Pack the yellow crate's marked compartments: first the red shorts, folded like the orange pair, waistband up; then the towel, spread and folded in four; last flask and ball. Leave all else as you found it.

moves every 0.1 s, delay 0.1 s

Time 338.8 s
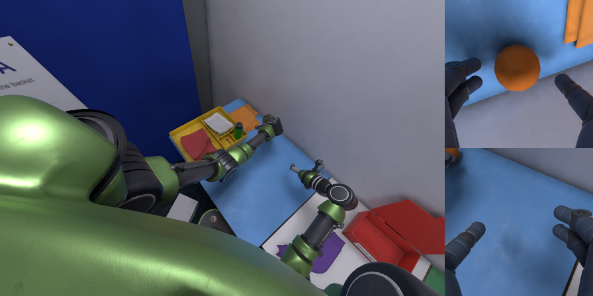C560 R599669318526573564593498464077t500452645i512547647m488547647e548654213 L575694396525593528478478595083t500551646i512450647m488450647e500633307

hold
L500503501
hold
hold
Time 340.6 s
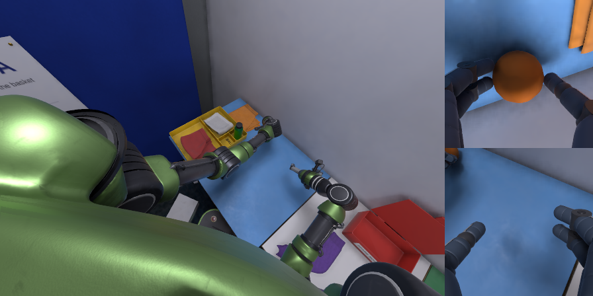C560 R599669318526573564593498464077t500452645i512547647m488547647e548654213 L575698397525593528478477595056t500537646i512465647m488463647e502631309

Li500505500
Lt500497499i500501499m500502499
Lt500491499i500503499m500506500
Lt500487498i500506498m500508499
Lt500488498i500509498m500509499
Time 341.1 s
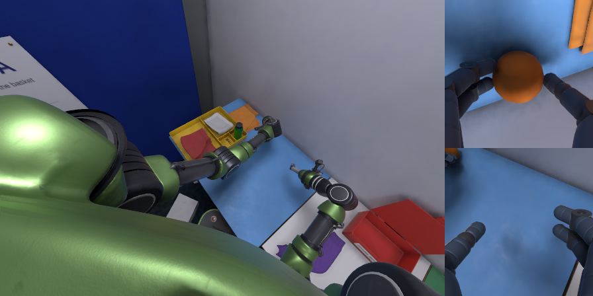C560 R599669318526573564593498464077t500452645i512547647m488547647e548654213 L575698397525593528478477595053t500536645i512467647m488464646e502631309

Lm500510498
Lm500510499
L499498499
L499493499
L498486498
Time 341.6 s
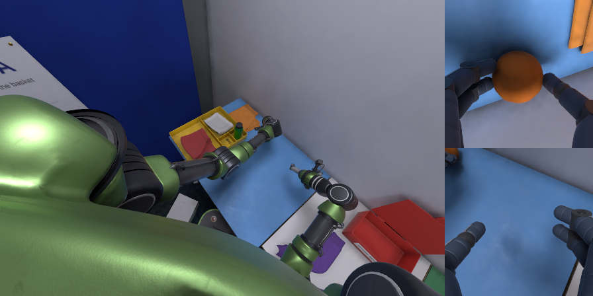C560 R599669318526573564593498464077t500452645i512547647m488547647e548654213 L575698397525593528478477595051t500535645i512468646m488465646e502631309

L497480497
L496476495
L495475493
L493475490499501501500
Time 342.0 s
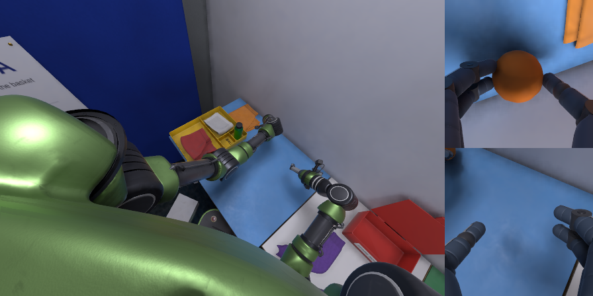C560 R599669318526573564593498464077t500452645i512547647m488547647e548654213 L575693396525593528478477595051t500535645i512468646m488465647e500633307

L491475486
L488475482499501502500
L485476477499501502500
L483476473498502502500
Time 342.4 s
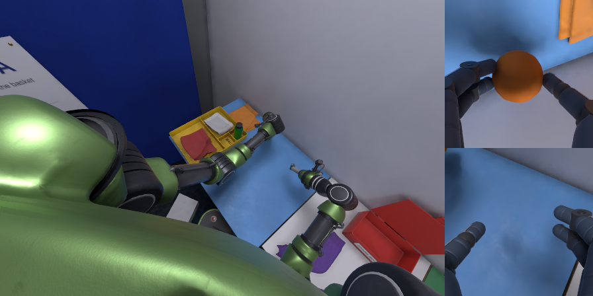C560 R599669318526573564593498464077t500452645i512547647m488547647e548654213 L572686393524593527479478595051t500535645i512468646m488465647e497636304

L479477471498502502500
L476479471498502502500
L472481473497503503500
L469483475496504504500
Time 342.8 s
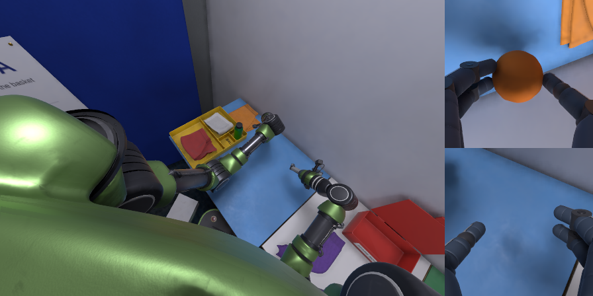C560 R599669318526573564593498464077t500452645i512547647m488547647e548654213 L567679384523594525481479596051t500535645i512468646m488465647e492642298

L466484477496504505500
L463486477495505505500
L462487476495505505500
L460488476494506505500
